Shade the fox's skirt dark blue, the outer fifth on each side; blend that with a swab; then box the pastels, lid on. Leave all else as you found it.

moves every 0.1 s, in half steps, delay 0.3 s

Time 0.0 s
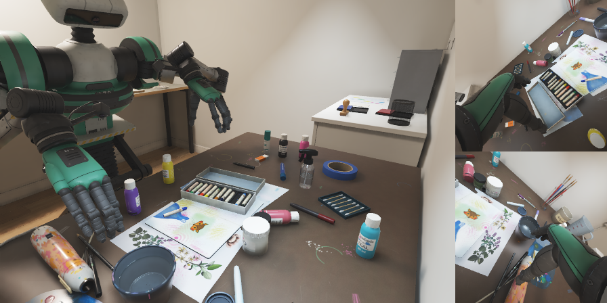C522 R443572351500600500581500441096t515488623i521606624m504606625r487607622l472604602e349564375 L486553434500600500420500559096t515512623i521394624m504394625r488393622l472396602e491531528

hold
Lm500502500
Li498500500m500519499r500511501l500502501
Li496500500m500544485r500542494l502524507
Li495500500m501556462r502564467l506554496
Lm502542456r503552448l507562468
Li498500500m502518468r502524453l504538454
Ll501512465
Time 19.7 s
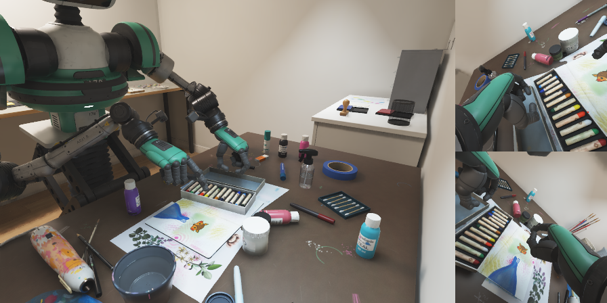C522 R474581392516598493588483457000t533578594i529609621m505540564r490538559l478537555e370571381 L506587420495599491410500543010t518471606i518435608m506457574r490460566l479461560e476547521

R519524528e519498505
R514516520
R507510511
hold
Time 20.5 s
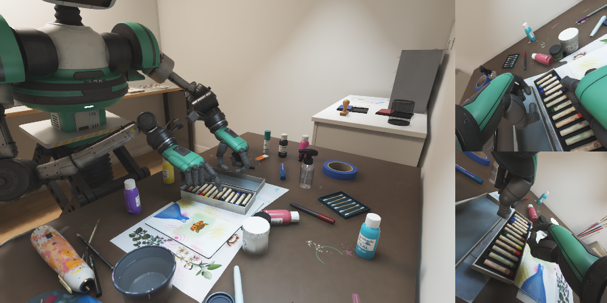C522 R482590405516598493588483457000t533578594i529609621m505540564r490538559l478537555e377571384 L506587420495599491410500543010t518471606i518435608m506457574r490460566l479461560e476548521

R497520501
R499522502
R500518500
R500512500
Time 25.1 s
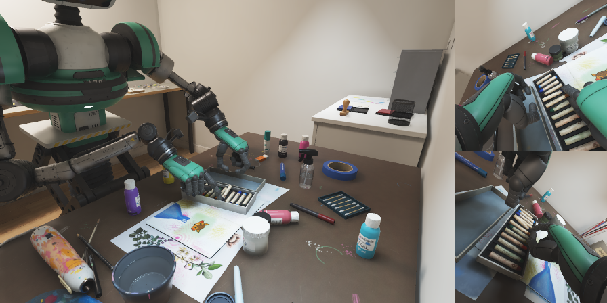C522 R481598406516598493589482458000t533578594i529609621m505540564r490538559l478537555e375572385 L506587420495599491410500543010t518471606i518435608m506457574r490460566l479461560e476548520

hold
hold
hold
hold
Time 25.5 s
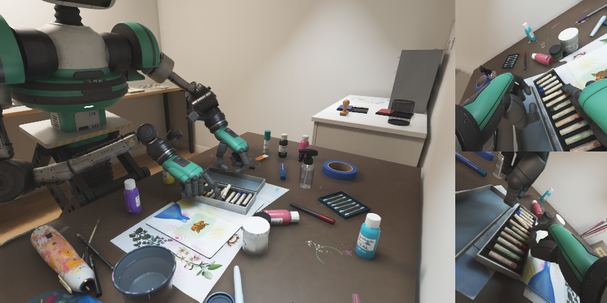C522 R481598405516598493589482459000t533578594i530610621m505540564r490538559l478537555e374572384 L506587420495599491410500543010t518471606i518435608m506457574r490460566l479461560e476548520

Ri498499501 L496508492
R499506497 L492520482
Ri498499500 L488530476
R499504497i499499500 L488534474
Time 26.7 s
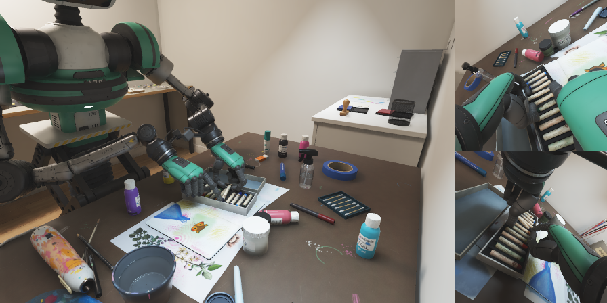C522 R481598405516598493589482459000t533578594i528611621m505540564r490538559l478537555e374572384 L503597415496599491410500544010t518471606i518435608m506457574r490460566l479461560e473553516

R498504499i500495502
Lt500495500i500505500
hold
Ri500495502 Li501505500
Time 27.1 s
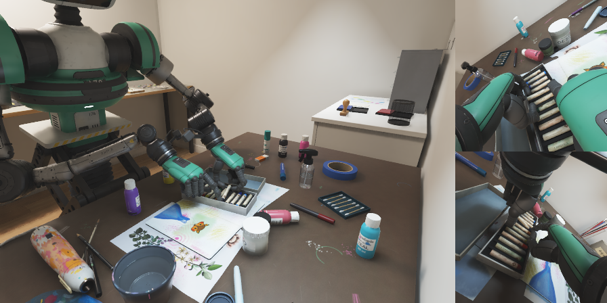C522 R481598405517598493589482458000t533578594i528611621m505540564r490538559l478537555e374572384 L503598415496599491410500544010t518471606i518435608m506457574r490460566l479461560e473553516

Li501505500
Lt500499500i501505500
Ri500495502 Lt500499500i500505500
Lt500497500i500501499
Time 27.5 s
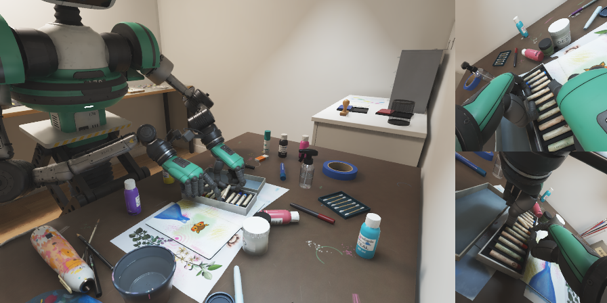C522 R481598405517598493589482458000t533578594i529611621m505540564r490538559l478537555e374572384 L503598415496599491410500544003t518467606i518440608m507457574r490460566l479461560e473553516

Ri500495502 Lt500500499i500502498
Lt500498498i501504497m500500498r500499498l500500498
Lt500496497i501507497m500500497r500500497
Ri500495502 Lm500500497l501500497
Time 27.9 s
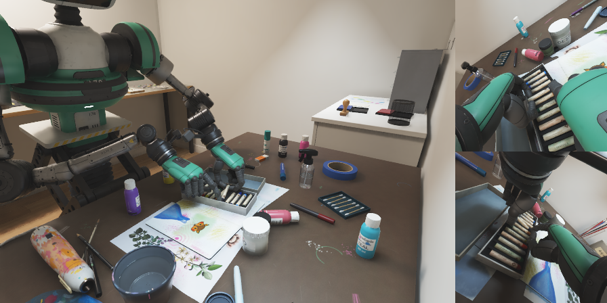C522 R481598405517598493589482458000t533578594i529610621m505540564r490538559l478537555e374572384 L503598415496599491410500543000t518466607i518444609m507457574r490460566l479461560e473553516

Lt501494498m500500497r500500497
Ri500495502 Lm500500497r500500497l501499497
Lm500500497r500500497
Ri500495501 Li501506497m500500497r500500497l500500498
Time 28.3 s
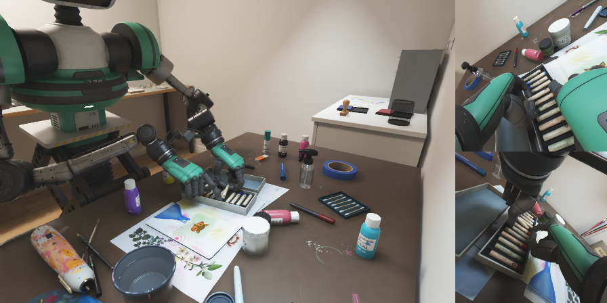C522 R481598405517598493589482458000t533578594i529610621m505540564r490538559l478537555e374572384 L503598415496599491410500543000t518465605i519445607m507457571r490460564l479461557e473553516

Ri500496501 Lm500500497r500499497l500500498
R500498500i500495501
R497486497 Lm500500497r500499498l500499498
R493470489 L500500500
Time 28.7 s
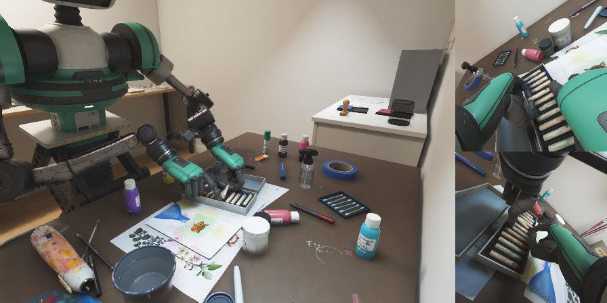C522 R481598405517598492589482458000t533578594i529610622m505540564r490538559l478537555e374572384 L503598415496599491410500543000t518465606i519445608m507457568r490460560l479460554e473553516

R486454475i499499500 L500496500
R473444458i500503499 L499490502t500494497m500499499r500499498l500499499
R464442446499494502500i500505499 L499478502
R461448439500486504500 L500464500
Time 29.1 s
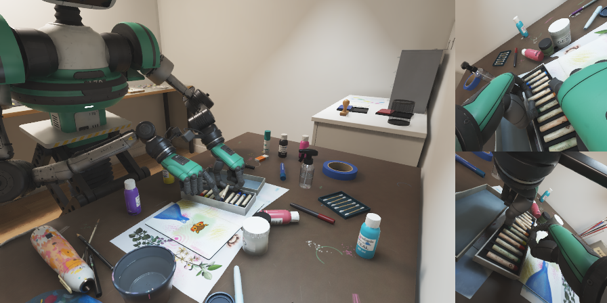C522 R480595404516598493589483458000t533578594i529605623m505540564r490538559l478537555e374572384 L503598415495599491410500543000t518465606i519445608m507457564r490459558l479460552e473553516

R462456435500478504500e463474433 L500454500m500499499r499498499
R464464436502470507500 L498450499
R466470436501466509500 L498454499
R465470438501464509500 L500464500
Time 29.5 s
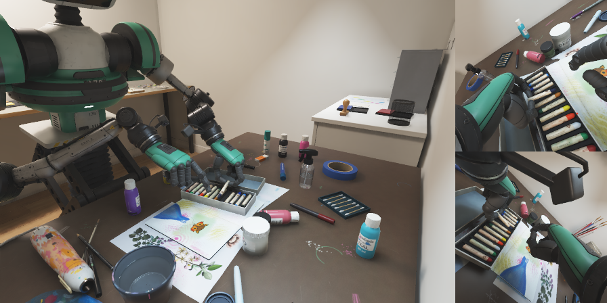C522 R473584393515599493591484463000t533578594i529610622m505540564r490538559l478537555e369569376 L503593415496599491410500543000t517465606i519445608m507456563r490458556l478459551e474552516

R465470438501464509500 L500480500
R467468439501466509500 L500492500
R467470439501466509500
R465470438501464509500
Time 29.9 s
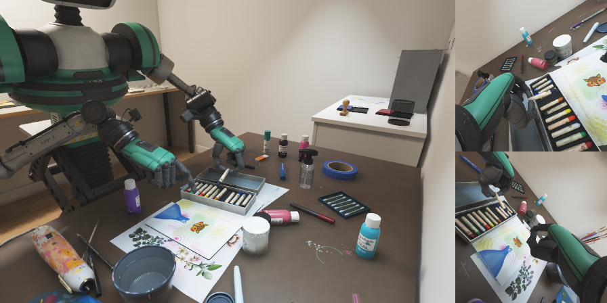C522 R465577380510599497598489486000t533578594i529610622m505540564r490538559l478537555e361561361 L503584415496599491410500543000t517465606i519445608m507455563r489457556l478459551e476550515

R467470441501464509500
R468472443503466510500
R473476452502472507500
R481482465500480504500
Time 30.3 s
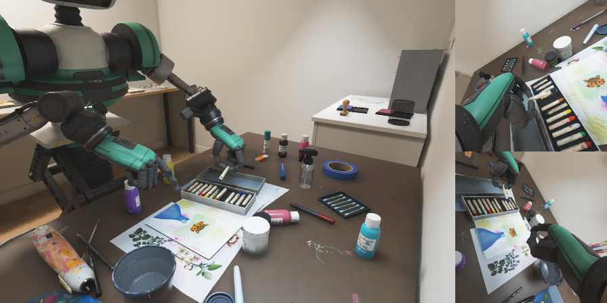C522 R458570366504600499599496512000t533578594i529610622m505540564r490538559l478537555e354551351 L503583415495599491410500543000t517465606i519445608m507455563r489457556l478459551e476550515

R488490481501488503500
R495496492
hold
hold
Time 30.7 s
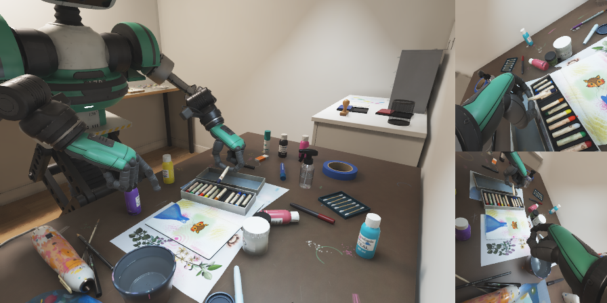C522 R452565356500600500595500532000t533578594i529610622m505540564r490538559l478537555e351545346 L503583415495599491410500543000t517465606i519445608m507455563r489457556l478459551e476550515

hold
Rt499498502i499500500
Rt499486514i496499501m500501501
Rt495462528i492498502m500501505r500500502
Rt489427529i491496502m501501506r500501505l501501501
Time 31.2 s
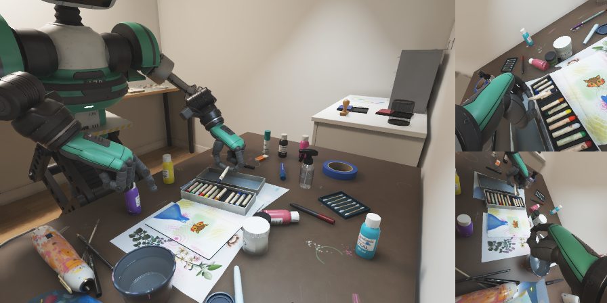C522 R451565355499600500594501534000t533578594i529610622m505540564r490538559l478537555e351544345 L503583415495599491410500543000t517465606i519445608m507455563r489457556l478459551e476550515

Rt487432517i492496501m501502508l501502504
Rt487445501i494497500m501503506l501501504
Rt491472495i496499500
Rr500501501
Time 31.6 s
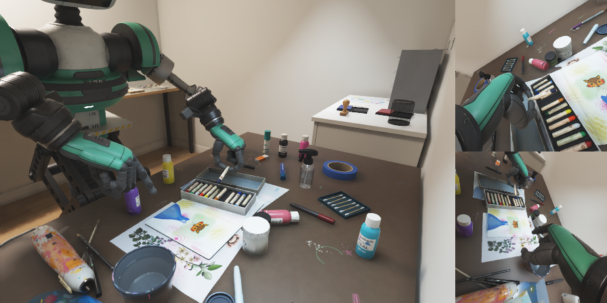C522 R451565355499600500594501534031t526528627i520607623m506541569r490538562l478538555e351544345 L503583415495599491410500543000t517465606i519445608m507455563r489457556l478459551e476550515

Rr500501501l500501501
Rt500501500i500498501r500501502
R499500497500496500500t500511502i500487502 L499500497500504500500
R498500495500492500500t500515501i500483498 L496500492500508500500
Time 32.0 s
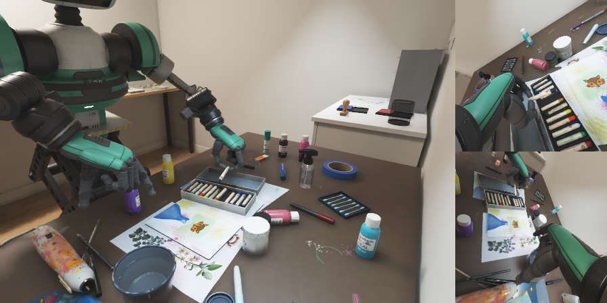C522 R451565355499600500594501534071t515488623i515606623m507544574r490539564l478538559e351544345 L503583415495599491410500543000t517465606i519445608m507455563r489457556l478459551e476550515

R495498490500484500500t500515497i500486497 L492502482499516502500e507492494
R491498484500476500500t500511492i500490489 L486504469499528502500
R489500479500470500500t501511485i501489485 L483506464499534502500
R489502479500468500500t501510486i501489487 L482508461499536504500
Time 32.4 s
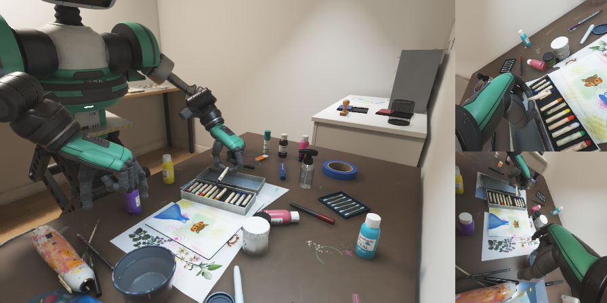C522 R451565354499600500592501538052t515500625i515590624m507544574r490540566l478539560e352544345 L502583414495599491412500547000t517465606i519445608m507455563r489457556l478459551e476550514

R489500477500466500500t501511490i501490493 L481506459499538504500
R489498477500466500500t501512495i501490498 L480506461499538504500t502494497i501505498
R489498477500466500500t501508498 L480506461497538503500
R489500479500466500500t501509499i501495500 L480508461497538503500
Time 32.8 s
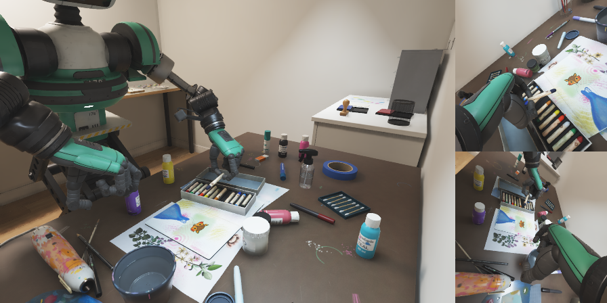C522 R449565350499600500582500558030t516515609i516576608m507544574r490540566l478539560e353543344 L498585406491599493427498568000t517465606i519445608m507455563r489457556l478459551e478549511

R489500479500466500500t500501500i500499500 L483506460499538504500
R491500479501468503500t500501499i501495498m500500498r500501499l501500499 L481506459499538504500
R492498482501474503500t499497500i500497500m499500500r500501500l501500500 L481506459499538504500
R494498487500484500500t500503500 L480506461499538504500
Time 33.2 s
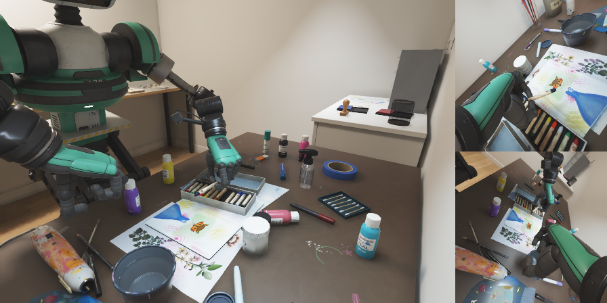C522 R446565345500600500564500577015t517526606i517568608m507544574r490540566l478539560e357541343 L494586397487599495449497586000t518464605i519445608m507455563r489457556l478459551e479548506

R496500494500492500500t500504499i500497499m500500501 L480506461499538504500
R498500499500496500500t501512496i502490495m500500497r500500498l500500498 L480506461497538503500
Rt500501500i500500501m500500501r500500501l500499500 L481506459497538503500
Rt500499501i499504502m500500501r500500501 L481506459499538504500
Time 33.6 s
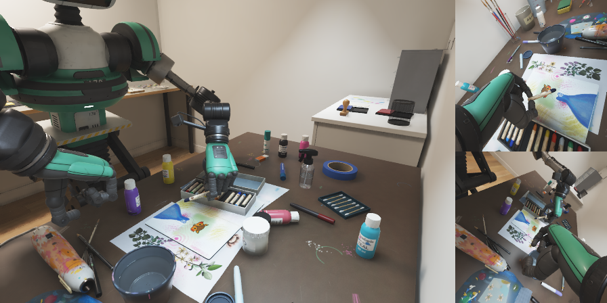C522 R445565341499600501551500586013t517526606i518565608m506543574r490541566l479539560e361540342 L490588389483598499475497597000t518464605i519445608m507455563r489457556l478459551e480548497

Ri499506503l500500501 L481506459499538504500
L480506461499538504500
L480508461497538503500
L480506461497538503500
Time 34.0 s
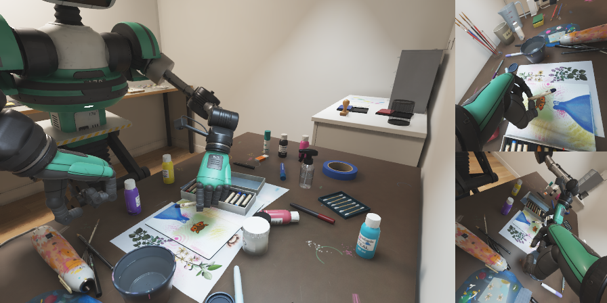C522 R445565341499600501550500587009t517530606i518564608m506543574r490540566l479539559e361540342 L486589380480598503504497600000t518464605i519445608m507455563r489457556l478459551e480547486

L481512465499532502500
L485520471499526502500
L490532481499518502500
L495540490498508499500
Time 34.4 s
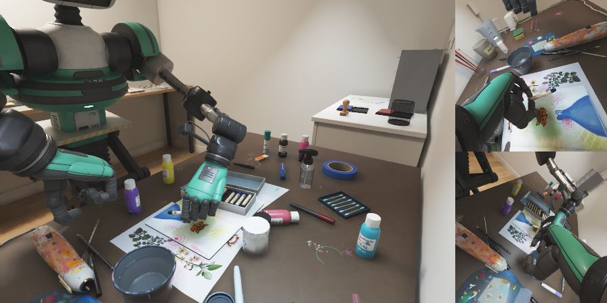C522 R445565341499600500550500587010t517529606i518565608m506543574r490541566l479539560e361540342 L481591371479597508531499595000t518464605i519445608m507455563r489457556l478459551e478544472

L501538498498502499500
L500528500
L500516500
hold
